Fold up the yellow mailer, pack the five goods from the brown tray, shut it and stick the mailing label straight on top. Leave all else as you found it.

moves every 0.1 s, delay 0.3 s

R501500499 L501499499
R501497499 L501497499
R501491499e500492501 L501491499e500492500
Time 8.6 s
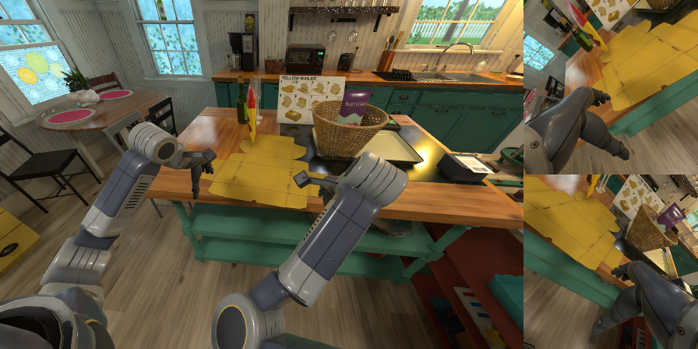C540 R542599332500600500517500599096t515488623i521606624m504606625r487607622l472604602e493594269 L452601363500600500483500401096t515512623i521394624m504394625r487393622l472396602e402600298 E509540

R501484499e500484500 L501484499e500484499
R501478498e500479500 L501477498e500479500
R501474498e500476502 L501473498e500476502
R501475499e500476502 L501474499e500476502
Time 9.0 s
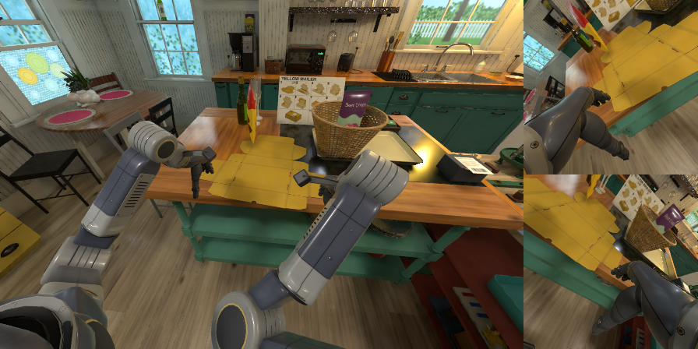C540 R542599332500600500517500599096t515488623i521606624m504606625r487607622l472604602e493594269 L452600363500600500483500401096t515512623i521394624m504394625r487393622l472396602e402599298 E509540

R501478499e500478501 L501477499e501479501
R501478499e500479501 L501478499e501480501
R501478499e501480501 L501479499e500480500
R501479498e501480500 L501479499e500479500
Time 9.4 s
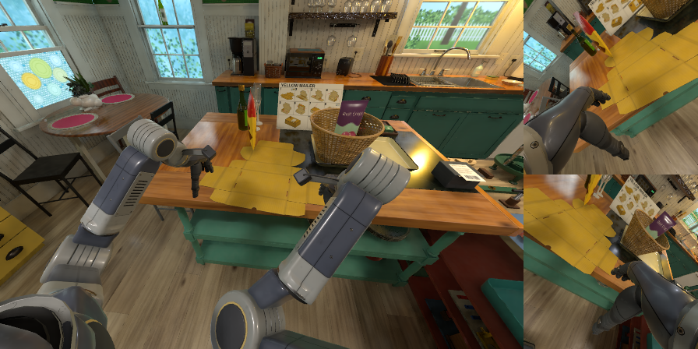C540 R542598332500600500517500599096t515488623i521606624m504606625r487607622l472604602e493594269 L452599363500600500483500401096t515512623i521394624m504394625r487393622l472396602e402600299 E509540

R501480498e500480500 L501479498e500479500
R501482499e500482499 L501482498e500482499
R501488499e500486497 L500488499e500487497
hold
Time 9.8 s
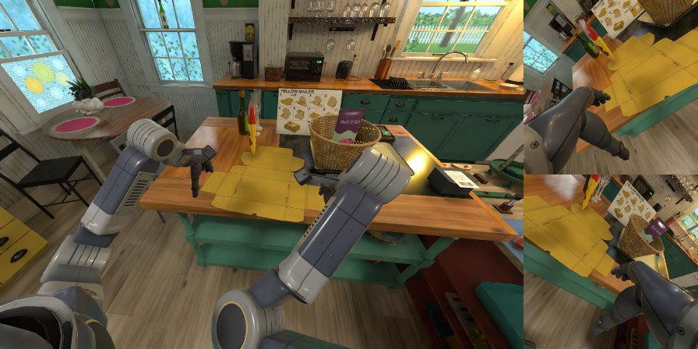C540 R542598332500600500517500599096t515488623i521606624m504606625r487607622l472604602e493593269 L452599363500600500483500401096t515512623i521394624m504394625r487393622l472396602e402598299 E509540

hold
hold
hold
hold
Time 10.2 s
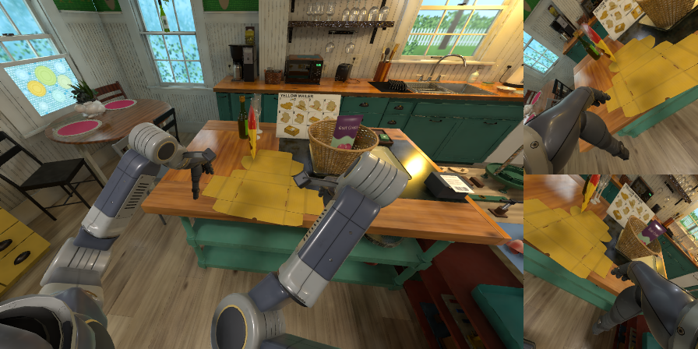C540 R542599332500600500517500599096t515488623i521606624m504606625r487607622l472604602e493594268 L452601363500600500483500401096t515512623i521394624m504394625r487393622l472396602e402600298 E509540

hold
R501498499
R500497501502499501500
R500496503503498501500e504503503
R501494504504497501500e506504506
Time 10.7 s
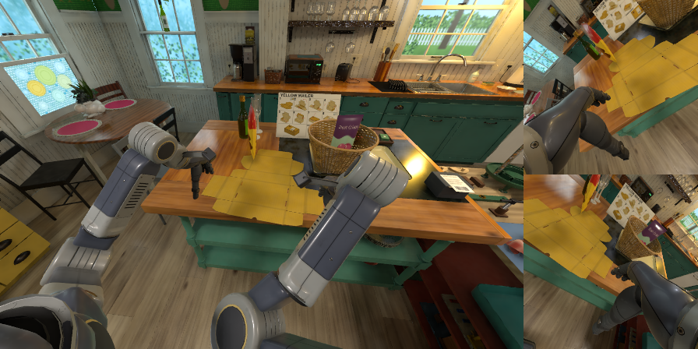C540 R542599332500600500517500599096t515488623i521606624m504606625r487607622l472604602e493594269 L452601363500600500483500401096t515512623i521394624m504394625r487393622l472396602e402600298 E509540

R501492506505496501500e506504507
R500489508507496501500e508504508
R499487509508495501500e509505508
R499486509509493501500e511505510
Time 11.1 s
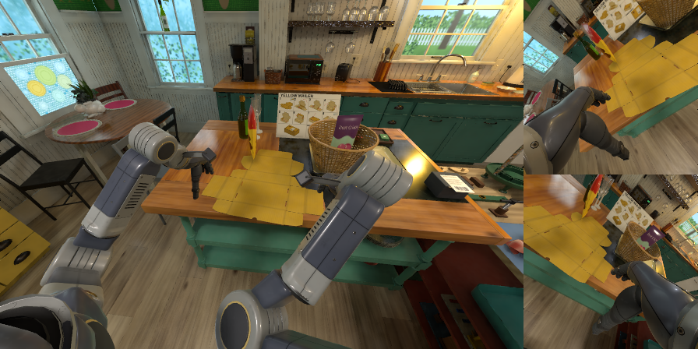C540 R541597335499600506512494599096t515488623i521606624m504606625r487607622l472604602e495595271 L452601363500600500483500401096t515512623i521394624m504394625r487393622l472396602e402600298 E509540

R499484510510492501500e513506512 L501499498
R499482510510491501500e515507513
R498480509511490500500e516507513
R497478508513489499500e518508512
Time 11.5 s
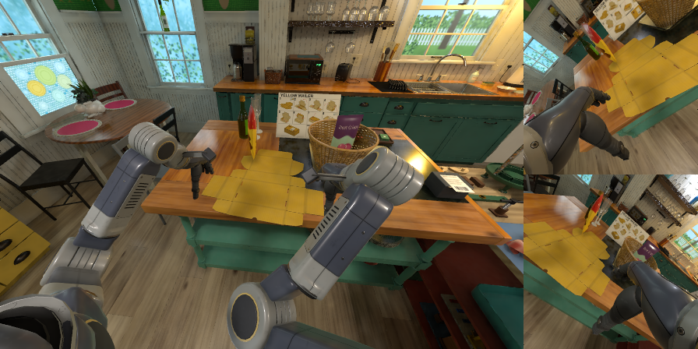C540 R541591340497599517504483598096t515488623i521606624m504606625r487607622l472604602e498597273 L452601363500600500483500401096t515512623i521394624m504394625r487393622l472396602e402600298 E509540

R497476507514488499500e520509513
R497474505514487498500e523508514
R497472503515486496500e526508515
R496470500516485494500e529508515
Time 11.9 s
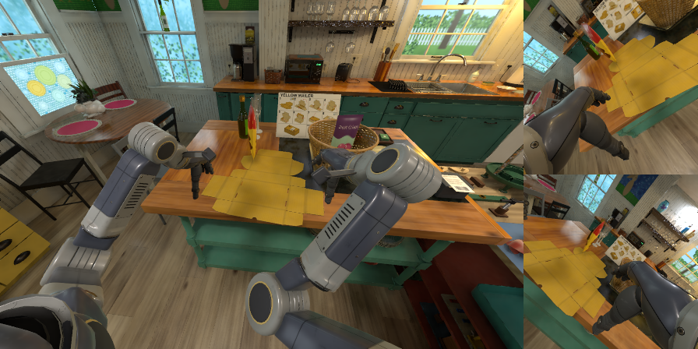C540 R539580346494593536486463592096t515488623i521606624m504606625r487607622l472604602e507601280 L452601363500600500483500401096t515512623i521394624m504394625r487393622l472396602e402600298 E509540

R496468497517485493500e533507516
R497466494517485491500e538506517
R498467490516486488500e543504517
R498471488515488487500e546502515
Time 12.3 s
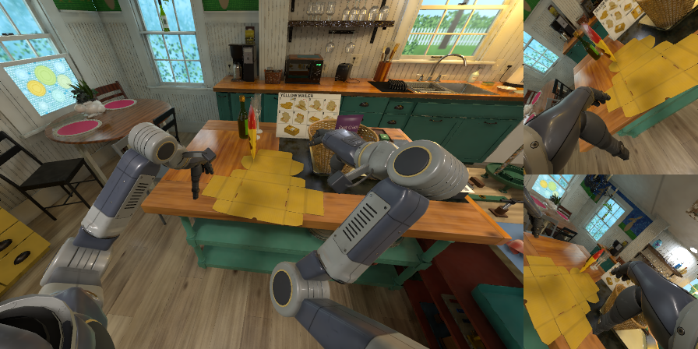C540 R537569347492584553465448578096t515488623i521606624m504606625r487607622l472604602e517604285 L452601363500600500483500401096t515512623i521394624m504394625r487393622l472396602e402600297 E509540

R498476487513490486500e547501513
R499483487510491485500e549498510
R499491487507491484500e551497505
R500500488504492484500e552498500 L501499499
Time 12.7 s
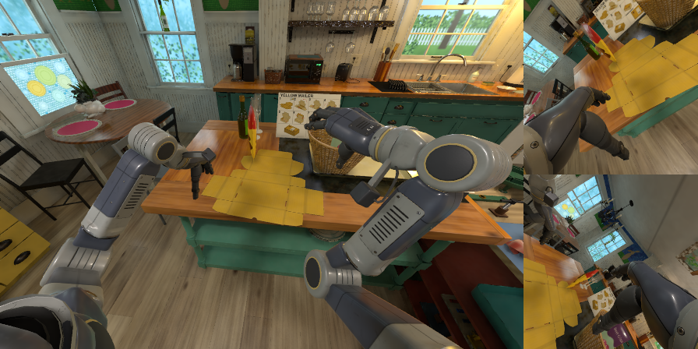C540 R535554343497570571438443553096t515488623i521606624m504606625r487607622l472604602e540605294 L452601363500600500483500401096t515512623i521394624m504394625r487393622l472396602e402600298 E509540

R503508489502493485500e553499495
R508514490499495486500e552499491
R513519492497496488500e550499486
R517522494495498490500e548500481
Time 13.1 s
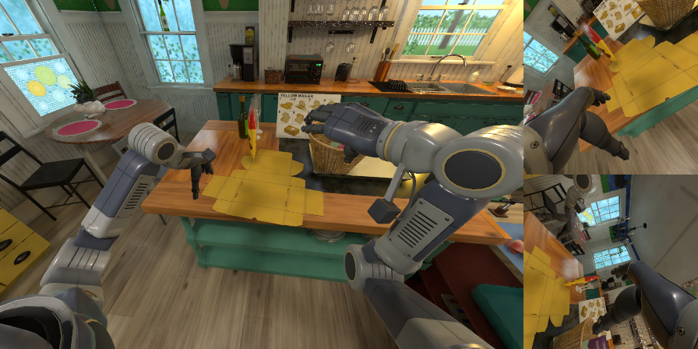C540 R535554339505565576419458541096t515488623i521606624m504606625r487607622l472604602e563604294 L452601363500600500483500401096t515512623i521394624m504394625r487393622l472396602e402600297 E509540

R520524495494499492500e545500477
R522525494493500494500e542501473
R523526493492501496500e538501470
R523526491492502497500e534501468
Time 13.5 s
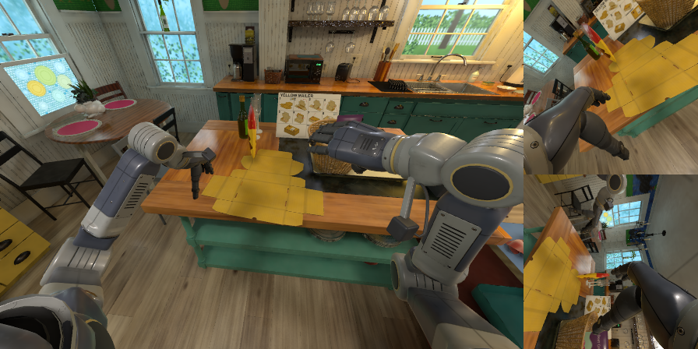C540 R541562336513568572412474540096t515488623i521606624m504606625r487607622l472604602e580604288 L452601363500600500483500401096t515512623i521394624m504394625r487393622l472396602e402600298 E509540

R523527489491502499500e531501467
R522527488490502500500e527501466
R521526487490502501500e523500465
R519524486491502502500e520500465
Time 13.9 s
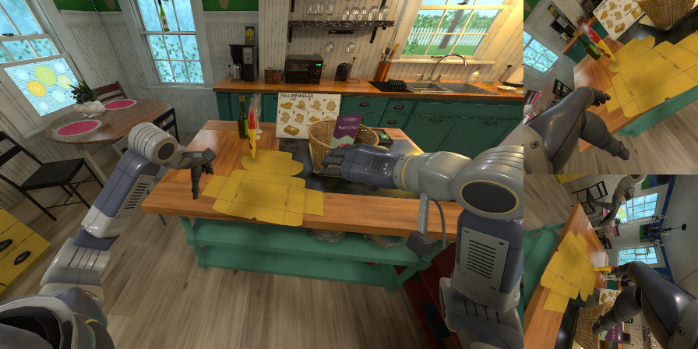C540 R553576332519577562412485545096t515488623i521606624m504606625r487607622l472604602e600604271 L452601363500600500483500401096t515512623i521394624m504394625r487393622l472396602e402600298 E509540

R518524484491503503500e517501466
R516522484491503504500e514500467
R514520484491503505500e511500469
R512519484492503505500e507500471
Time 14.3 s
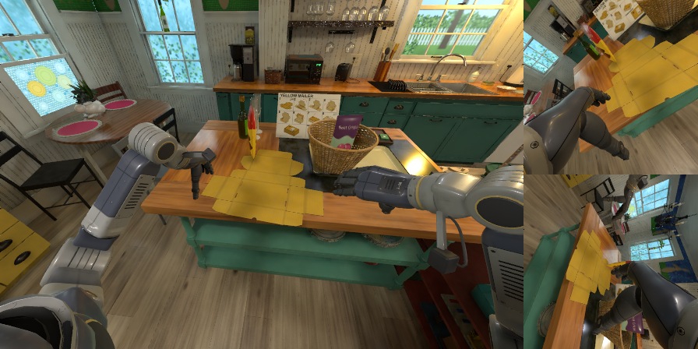C540 R560587327519584551414489550096t515488623i521606624m504606625r487607622l472604602e607605259 L452601363500600500483500401096t515512623i521394624m504394625r487393622l472396602e402600298 E509540

R510517485493503505500e506500473
R508515485493503505500e505499475
R507513486494503505500e503499478
R506511488495502505500e502499480
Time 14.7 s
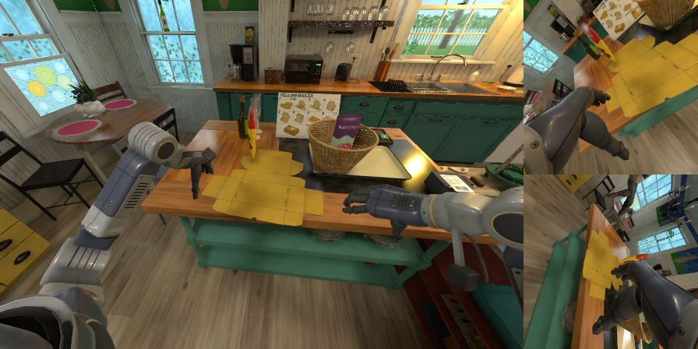C540 R566596319514591539417489555096t515488623i521606624m504606625r487607622l472604602e612605244 L452601363500600500483500401096t515512623i521394624m504394625r487393622l472396602e402600298 E509540

R505509489495502504500e501499483
R504507490496502503500e500499486
R502505492497502503500e500500489
R501504494498502503500e501500492
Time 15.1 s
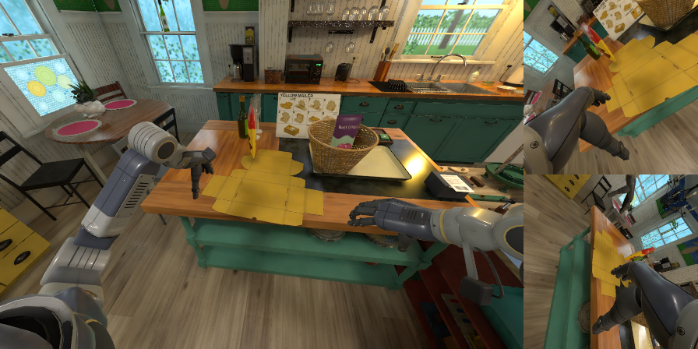C540 R569602314508595530420488559096t515488623i521606624m504606625r487607622l472604602e613605234 L452601363500600500483500401096t515512623i521394624m504394625r487393622l472396602e402600298 E509540

R502503496e500499495
R501501497499500500500
hold
hold
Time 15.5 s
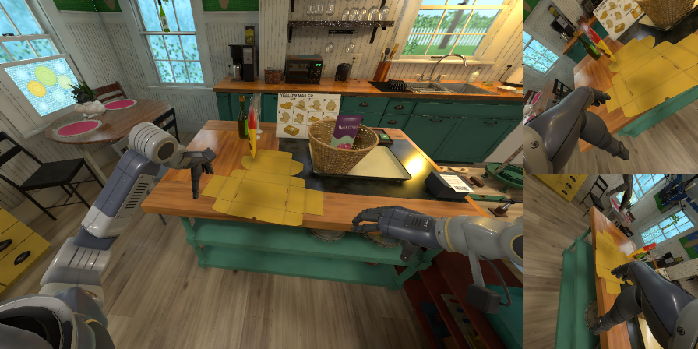C540 R570605310505596526423487562096t515488623i521606624m504606625r487607622l472604602e613605227 L452601363500600500483500401096t515512623i521394624m504394625r487393622l472396602e402600298 E509540

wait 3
R499499498
hold
R500499498
hold
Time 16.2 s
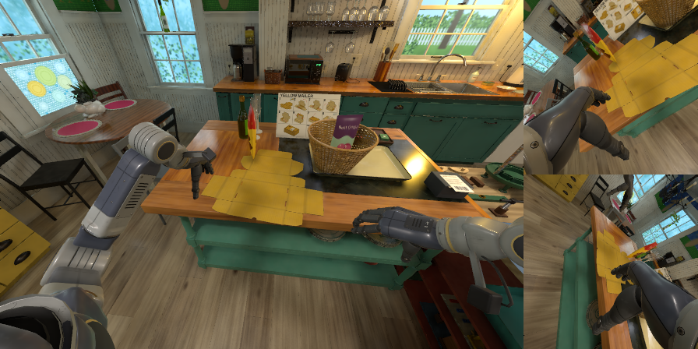C540 R570605310505597525423487562096t515488623i521606624m504606625r487607622l472604602e613605227 L452601363500600500483500401096t515512623i521394624m504394625r487393622l472396602e402600298 E509540

hold
B501501500
B506504499
B516509498
B526515496
B534520495
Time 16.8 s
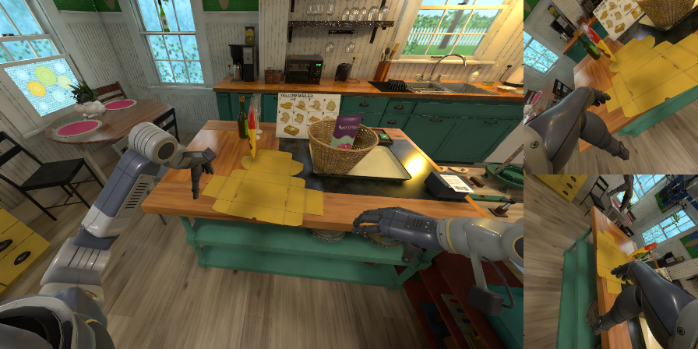C540 R570605310505597525423487562096t515488623i521606624m504606625r487607622l472604602e613605227 L452601363500600500483500401096t515512623i521394624m504394625r487393622l472396602e402600298 E509540

B541524494
R498500501500500500500 B547527493
B550529492
B553530491
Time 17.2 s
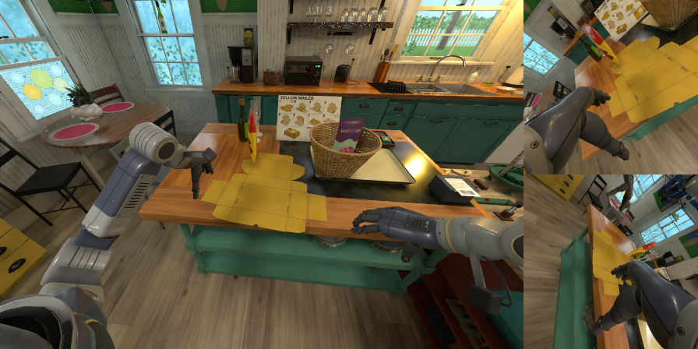C540 R570605311505597526423487562096t515488623i521606624m504606625r487607622l472604602e613605229 L452600364500600500483500401096t515512623i521394624m504394625r487393622l472396602e401600299 E509540

B553531491
B552531492
B549529493
B544525494
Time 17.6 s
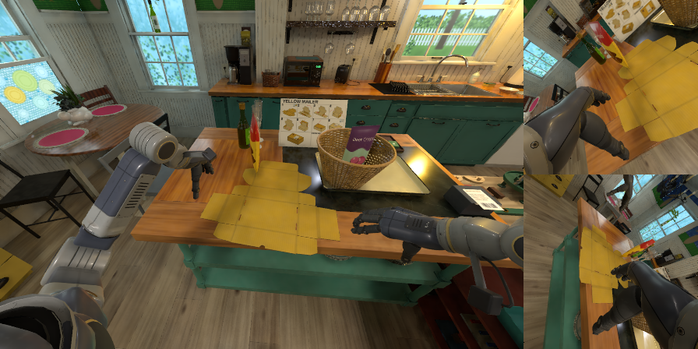C540 R570605310505597526423487562096t515488623i521606624m504606625r487607622l472604602e612605230 L452601363500600500483500401096t515512623i521394624m504394625r487393622l472396602e401600302 E509540

B537521494
B530517495
B521513497
B511507498
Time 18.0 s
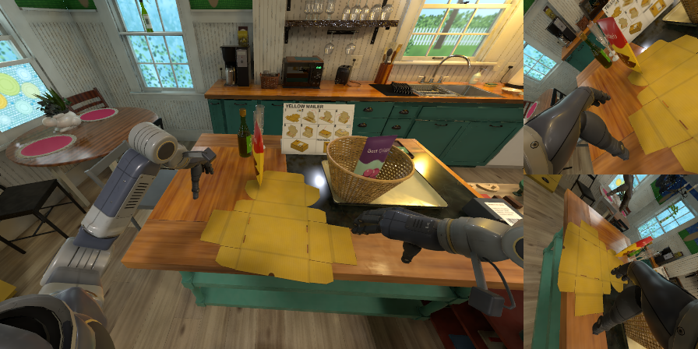C540 R570605309505597525423488562096t515488623i521606624m504606625r487607622l472604602e614605226 L452601362500600500483500401096t515512623i521394624m504394625r487393622l472396602e403600297 E509540

hold
hold
hold
hold
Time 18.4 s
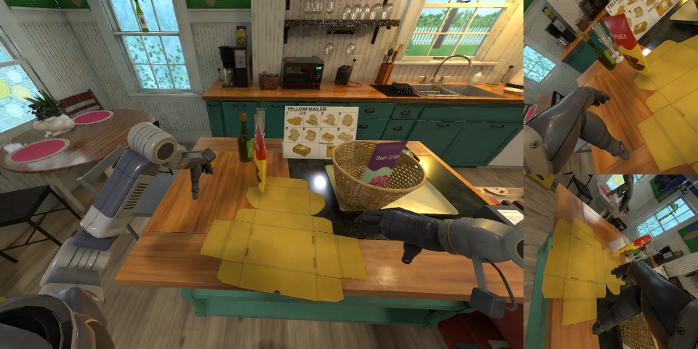C540 R570605309505597525423488562096t515488623i521606624m504606625r487607622l472604602e614605225 L452601362500600500483500401096t515512623i521394624m504394625r487393622l472396602e402600296 E509540

hold
hold
hold
R500499498
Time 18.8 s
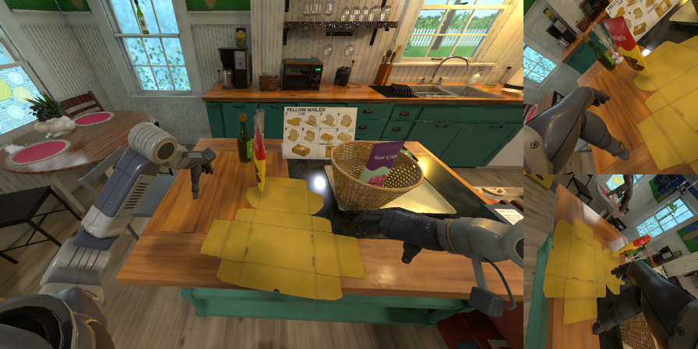C540 R570605310504597526423487562096t515488623i521606624m504606625r487607622l472604602e613605228 L452600363500600500483500401096t515512623i521394624m504394625r487393622l472396602e402600299 E509540

hold
hold
E497507
E486527
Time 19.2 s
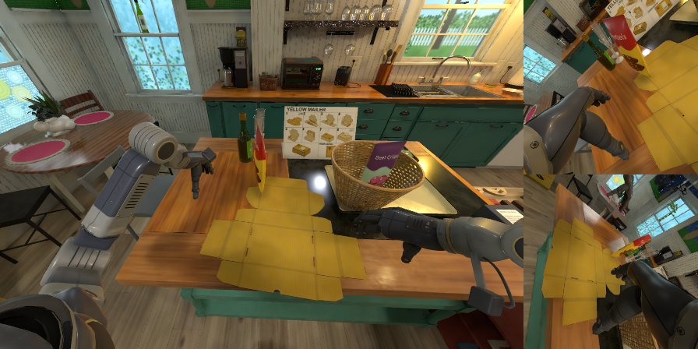C540 R570605310505597526423487562096t515488623i521606624m504606625r487607622l472604602e613605227 L452601363500600500483500401096t515512623i521394624m504394625r487393622l472396602e402600298 E509540

E473552
E466566
E469560
hold
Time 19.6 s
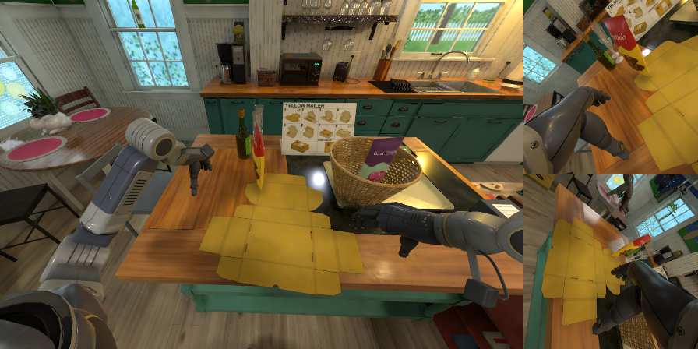C542 R568604312504597526422487561096t515488623i521606624m504606625r487607622l472604602e613604229 L450600362500600500485500401096t515512623i521394624m504394625r487393622l472396602e401599296 E508542

hold
hold
hold
hold
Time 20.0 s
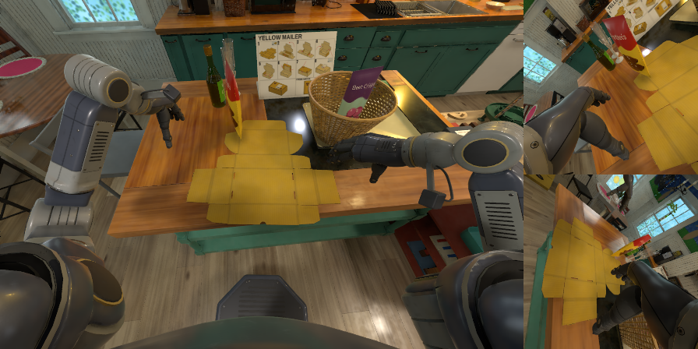C556 R557599323501597526414487550096t515488623i521606624m504606625r487607622l472604602e612599248 L433595358500600500498500400096t515512623i521394624m504394625r487393622l472396602e393594286 E500556

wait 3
Li499500500m500513500r500505501
Li497500500m500539491r500528499l501515506
Li495500500m501557468r501560478l505546502
Li495500500m502547453r502559452l507564478
Lm502524459r503536447l506548454
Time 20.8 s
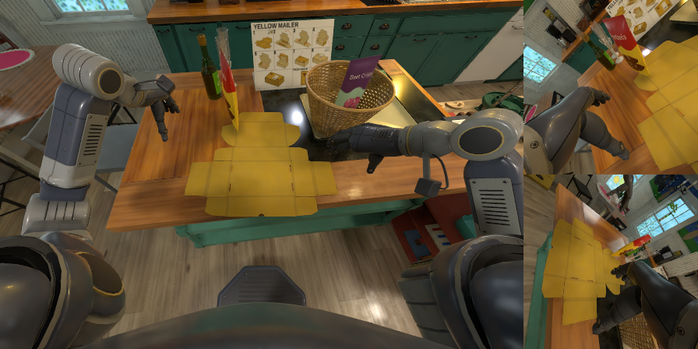C557 R556599324500597526414487549096t515488623i521606624m504606625r487607622l472604602e612599249 L431595358500600500499500400096t515512623i521394624m504401625r488396622l472396602e392594286 E500557

Lr502509466l503521458
Ll500500479
Lr500499497l501500495
Ll501500498
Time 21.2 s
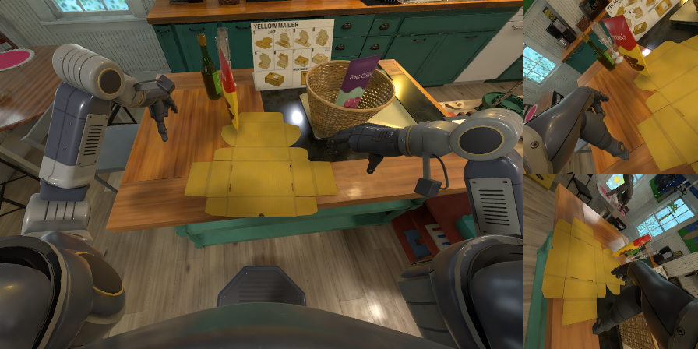C557 R556599324500597526414487549096t515488623i521606624m504606625r487607622l472604602e612599249 L431595358500600500499500400072t515512623i516395624m506455581r490460579l478460584e392594286 E500557

Lr500500499l501500498
Ri499500500m500496500
Ri497500500m500476497r500484501l500495502 Ll500500499
Ri496500500m501449480r500456492l502471507 Ll500500499
Ri495500500m502444456r502437465l506442492
Rm502464456r503451448l507441464
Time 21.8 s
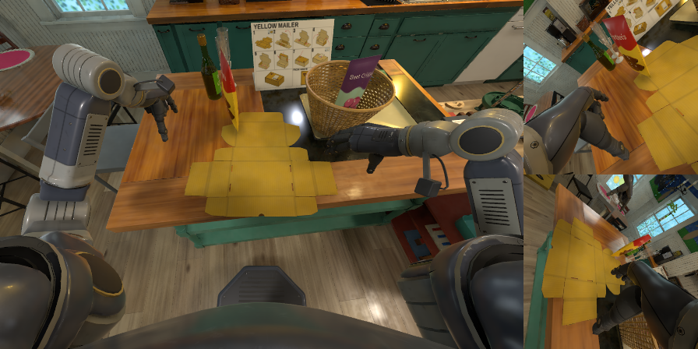C557 R556599324500597526414487549096t515488623i521606624m504604625r487606622l472604602e612599249 L431595358500600500499500400072t515512623i515395624m506457575r490460566l479461561e392594286 E500557

Rm501487472r502477457l505466455
Rl501492465
Rm500499495l500500488
Rr500500498l501500498
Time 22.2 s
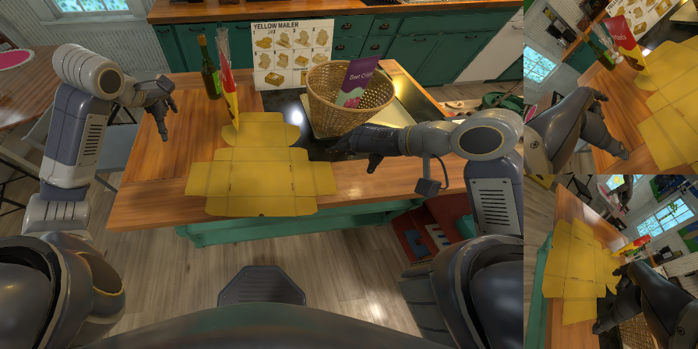C557 R556599324500597526414487549072t515488623i515605624m506545582r490540581l479540584e612599249 L431595358500600500499500400072t515512623i515395624m506457575r490460566l479461560e392594286 E500557

Rr500501496l501500498
R498504505500499500500t500506502i500488502 L503502500501503500500t500494502i500512502
R495515521501495500500t500512501i500483498 L511508502502510502500t500488501i500517498
R492523534502492499500i500484496l500500499 L517514504502516503500i500516496
